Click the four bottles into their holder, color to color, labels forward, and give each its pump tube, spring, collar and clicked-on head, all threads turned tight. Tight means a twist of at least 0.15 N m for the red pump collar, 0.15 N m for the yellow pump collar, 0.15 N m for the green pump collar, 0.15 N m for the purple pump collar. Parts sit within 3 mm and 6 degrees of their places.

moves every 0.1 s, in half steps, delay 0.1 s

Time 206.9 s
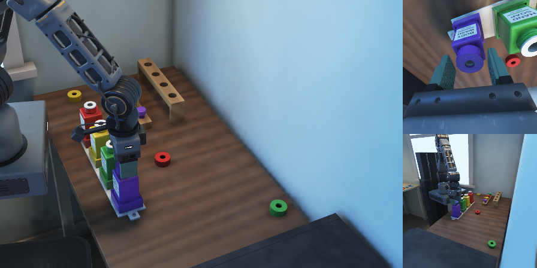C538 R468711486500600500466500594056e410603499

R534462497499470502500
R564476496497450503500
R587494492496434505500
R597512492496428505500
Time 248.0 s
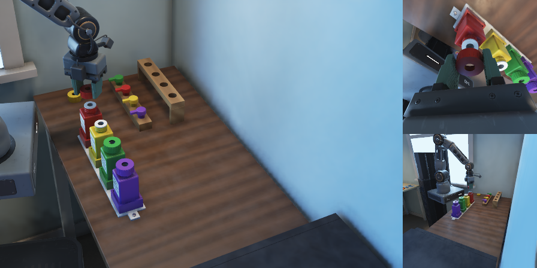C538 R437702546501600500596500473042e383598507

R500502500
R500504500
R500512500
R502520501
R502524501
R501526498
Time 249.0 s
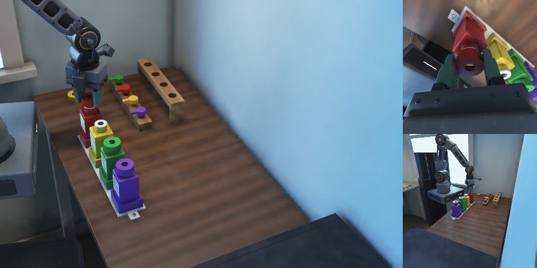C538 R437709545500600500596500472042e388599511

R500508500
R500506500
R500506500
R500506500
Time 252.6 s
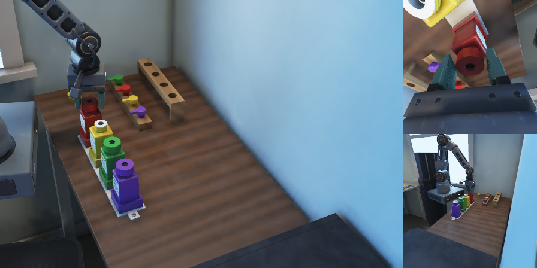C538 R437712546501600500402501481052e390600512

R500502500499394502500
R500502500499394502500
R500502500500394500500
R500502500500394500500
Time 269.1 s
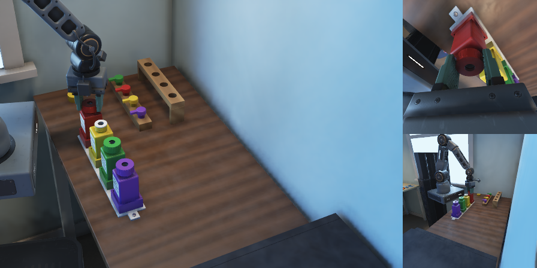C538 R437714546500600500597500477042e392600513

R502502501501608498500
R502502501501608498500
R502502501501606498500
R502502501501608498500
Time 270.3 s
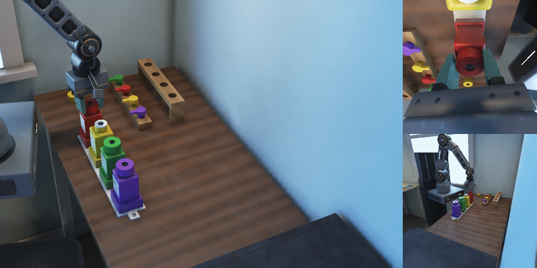C538 R437714546500600499414499448042e392600514

R502502501503604497500
R502502501503590497500
R502502501501568498500
R500502500501538498500
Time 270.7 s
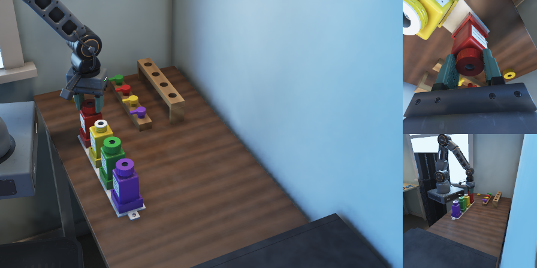C538 R437714546500600500402500521042e392600514

R500502500501514498500
hold
hold
R500502500500502500515
hold
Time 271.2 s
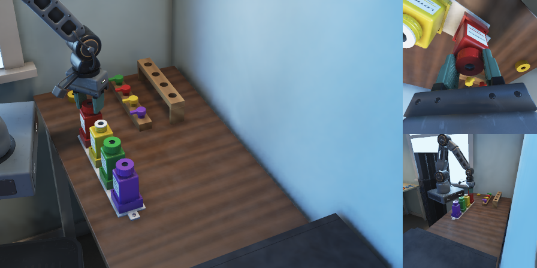C538 R437714546500600501407500537041e392600513

hold
hold
hold
hold
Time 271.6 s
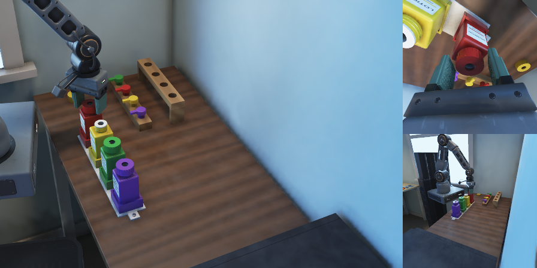C538 R437714546500600501407500538056e392600513

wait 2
R500486500
R500470500498498499504
R495456506498482499500
R490452518500464500500
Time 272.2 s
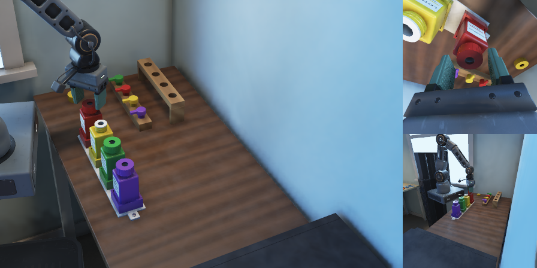C538 R437709546501600500407501536056e389599512

R483470543500446500500
R473494564499432502500
R471518572499426502500
R468534573500424500500
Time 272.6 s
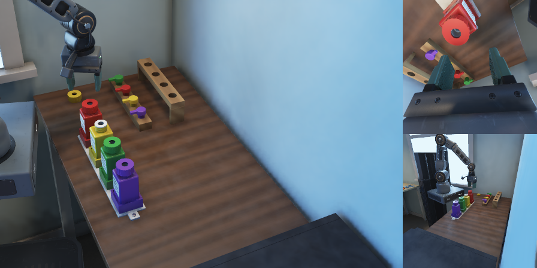C538 R432704557501600500400501492060e385599511

R470544571500424500500
R472550568500426500500
R472550568502426501500
R471550567502424501500
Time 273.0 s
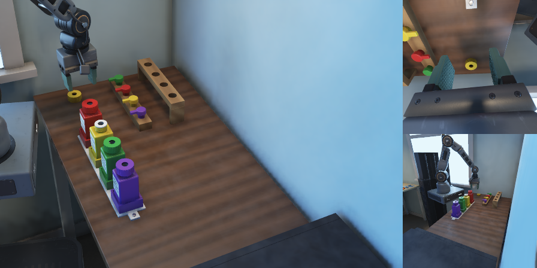C538 R425713572501600499421500439060e391602522

R472550565500426500500
R473550566500426500500
R473548566500426500500
R473548561500430500500
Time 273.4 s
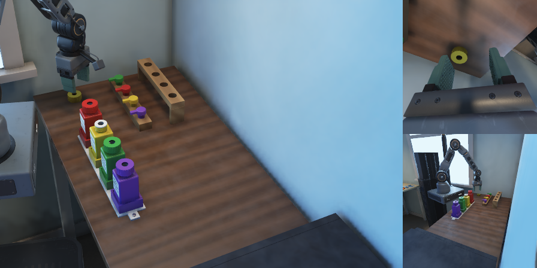C538 R419724587501600499467500405060e394608536

R479544550502442501500
R485536537502454501500
R491530521500470500500
R495526509500484500500
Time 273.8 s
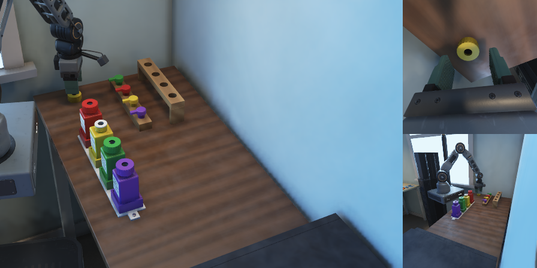C538 R414733597501600499510499401060e395616549

R499518504502492501500
hold
hold
hold
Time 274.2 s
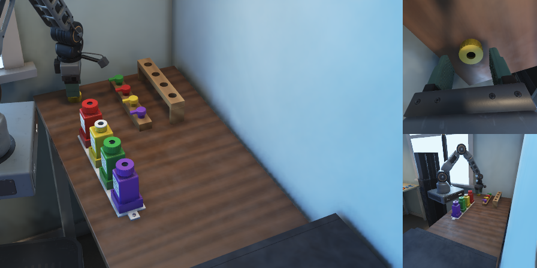C538 R414735597500600500514500401060e396617550

R500512497
R500522497
R500526497
R500526500
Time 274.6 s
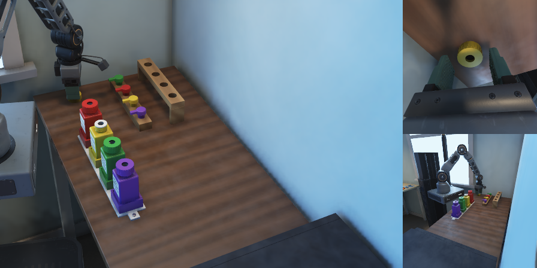C538 R414738597500600500514500401060e396618551

R500524500
R500520500
hold
R500504500
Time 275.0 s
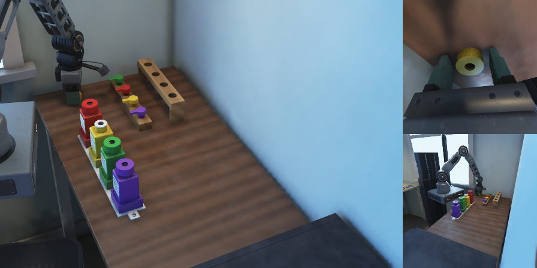C538 R414742597500600500514500401060e397620554

R500502500500500500477
hold
hold
hold
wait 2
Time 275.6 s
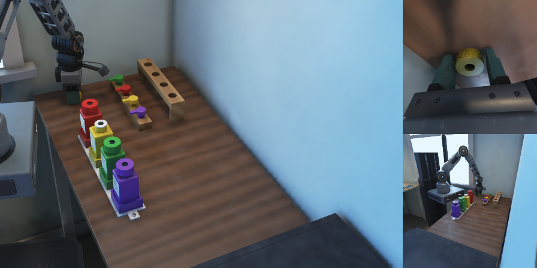C538 R414742597500600500514500401042e397621554

hold
hold
R500502500500500500495
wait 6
R500486500
R500466500500494500500
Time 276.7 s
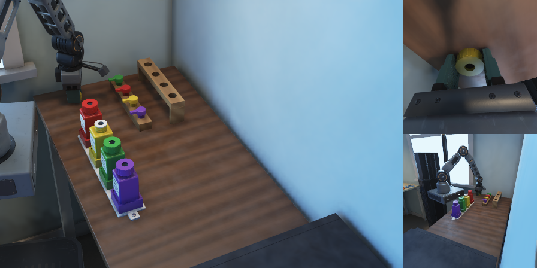C538 R414742597500600500514500401042e397621554

R500442497500476500500
R501422496500460500500
R507412482500450500500
R517412464498444499500
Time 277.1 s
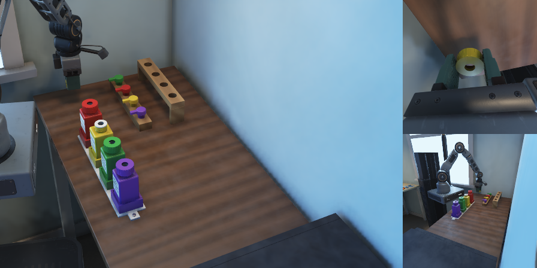C538 R414727596500600500535500406042e394613547

R526422444498442499500
R532438427498442499500
R538454417498442499500
R540466411497442500500
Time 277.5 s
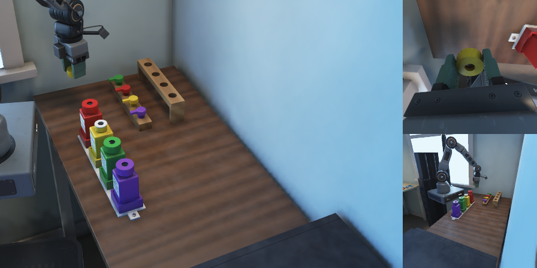C538 R420710583501600501572500431042e391604529

R543476408497442500500
R544482406498442499500
R544486406498442499500
R544488404498442499500
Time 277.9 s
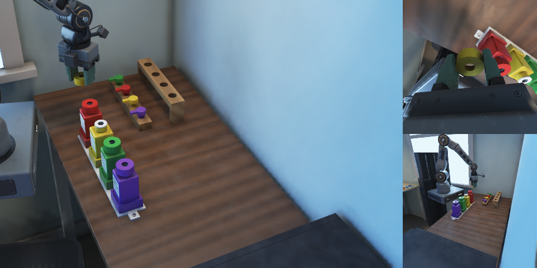C538 R430704563500600501595500469042e387600515

R544488404498442499500
R544486404497442500500
R545488405497442500500
R543490408498444499500
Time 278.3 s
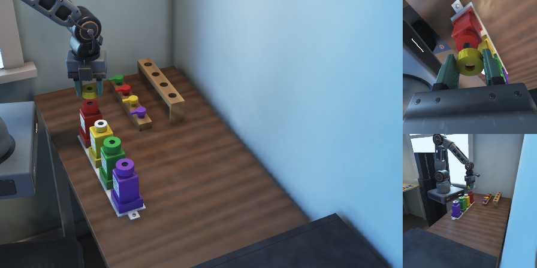C538 R439701542500600501599500513042e383598507

R534494424498454499500
R527502442498466499500
R518512466498478499500
R511518481498488499500
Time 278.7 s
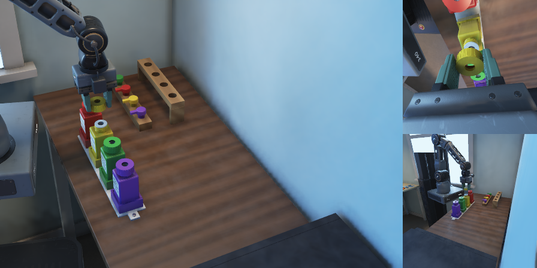C538 R447700526500600501590500545042e383598505

R506514492498494499500
R501508498
hold
R500502500
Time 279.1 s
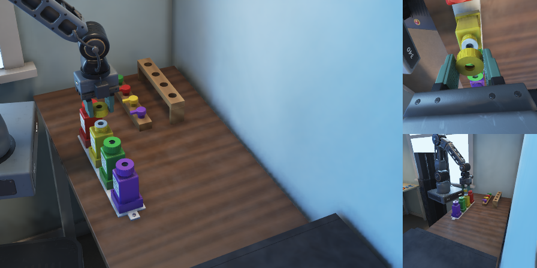C538 R447702525501600500588499547042e384598505

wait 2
R500512500
R502522501
R502526501
R500526500
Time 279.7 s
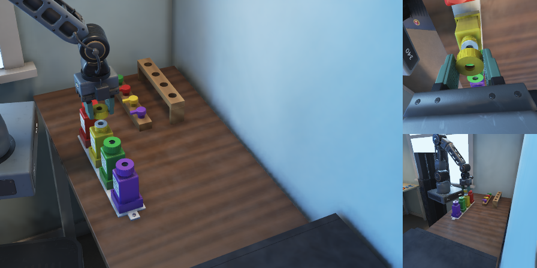C538 R447704525501600500588499547042e386599506

R498526499
R500522500
R500516500
R500510500
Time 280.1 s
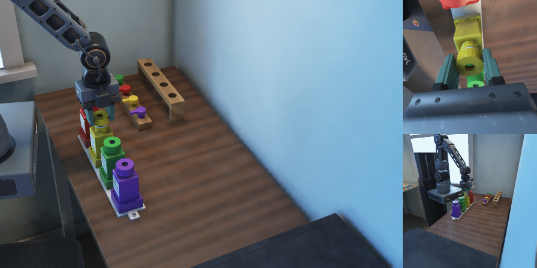C538 R447709525501600500588499547042e390599507

R500508500
R500506500
R500506500
R500506500
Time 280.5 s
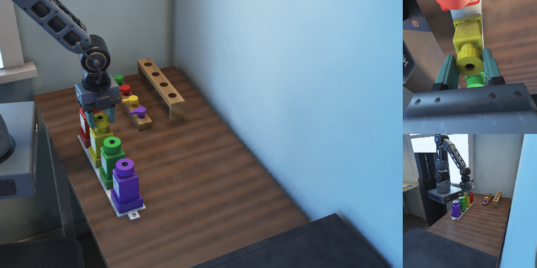C538 R447710525501600500588499547042e391599507

R500508500
hold
R500504500
hold
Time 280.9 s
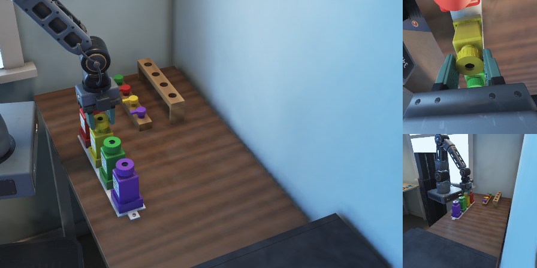C538 R447711525501600500588499547042e392600508

hold
R500504500500528500500
R500504500500558500500
R502502501500582500500
R502502501501600498500
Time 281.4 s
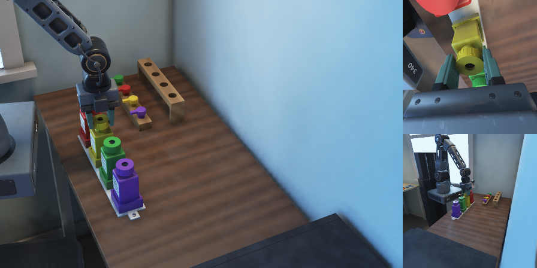C538 R447711525500600500596500527042e392600508

R503502500503606500500
R503502500503608500500
R503502500501608498500
R503502500500608500500
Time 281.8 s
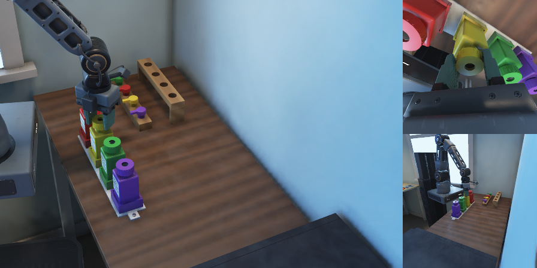C538 R447712525500600500587500451042e392600508

R503502500500606500500
R503502500501608498500
R503502500501608498500
R503502500501608498500
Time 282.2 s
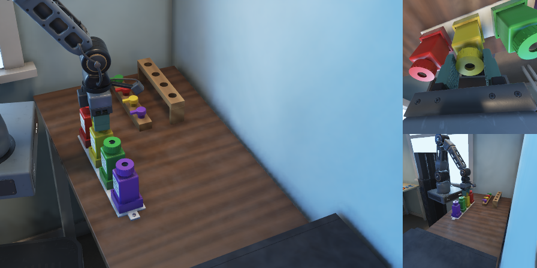C538 R447712525500600500523500403042e392600508

R504502498501608498500
R504502498501606498500
R504502498501608498500
R504502498501608498500
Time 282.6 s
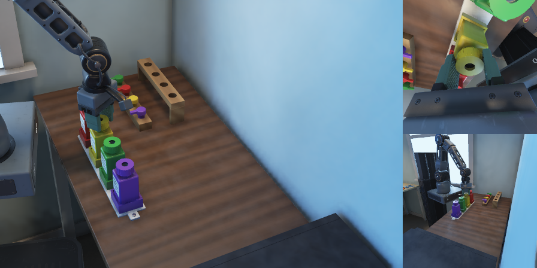C538 R447712526500600499444499417042e393600508

R504502498503608497500
R504502498503608497500
R503502497501608498500
R503502497500608497500
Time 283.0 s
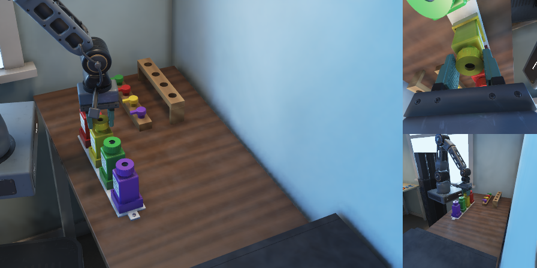C538 R447712526499600500401499485042e393600508

R503502497500608497500
R503502497500604497510
R503502497500590497500
R503502497500564497500
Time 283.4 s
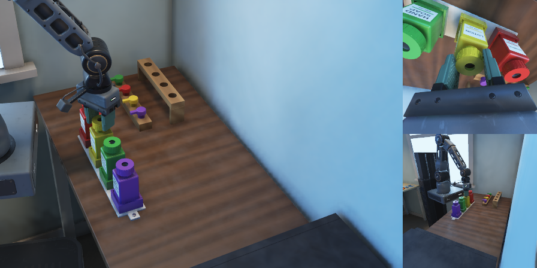C538 R447712526499600500421499562042e393600508

R501502498498512499500
R500502500500458500500
R500502500500422500500
R500502500498404499500
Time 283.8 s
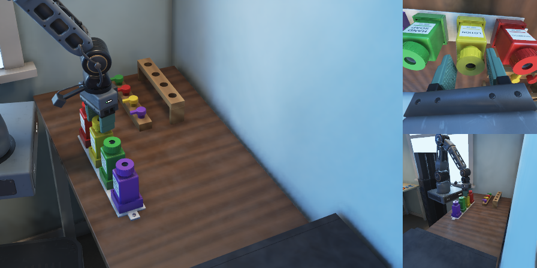C538 R447712525500600500429500571052e393600508

R500502500498394499500
R500502500500394500500
R500502500500394500500
R500502500500394500500
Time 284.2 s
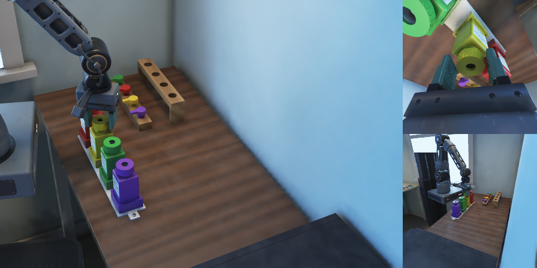C538 R447712525500600500400500501052e393600508

R500502500499396502500
R500502500499394502500
R500502500500396500500
R500502500500396500500
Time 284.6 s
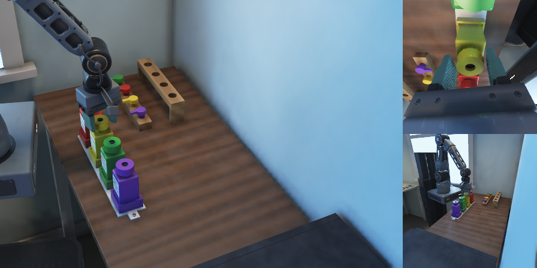C538 R447712525500600500430500428052e393600508

R501502498498394499500
R500502500498392499500
R500502500500396500500
R500502500500394500500
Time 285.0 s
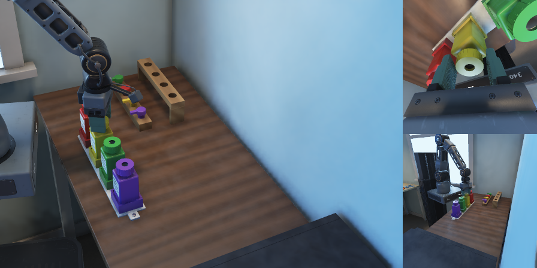C538 R447712525501600500503500400052e392600508

R500504500499394502500
R500504500499394502500
R500502500500394500500
R500502500498396499500
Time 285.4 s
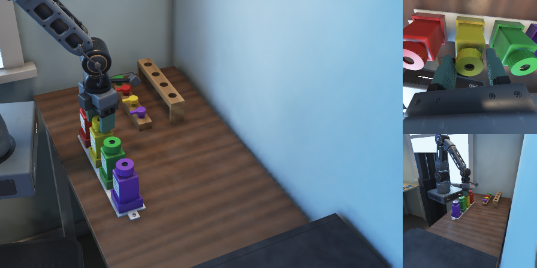C538 R447712525500600500575500434052e393600508

R500502500498396499500
R500502500500392500500
R501502498500394500500
R500502500500396500500
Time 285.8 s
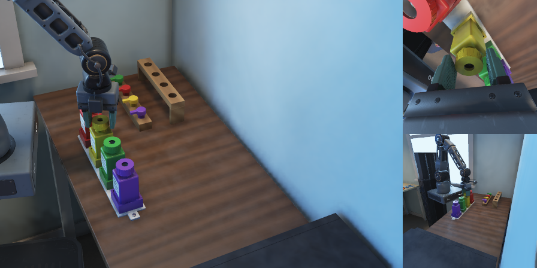C538 R447712525500600500600500508052e393600508

R500502500500394500500
R500502500498394499500
R500502500498396499500
R500502500499398502485
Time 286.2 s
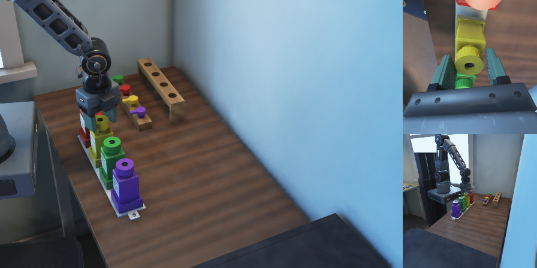C538 R447712525501600500563499578052e392600508

R500502500499412502500
R500502500500432500500
R500502500501462498500
R500502500500488500500
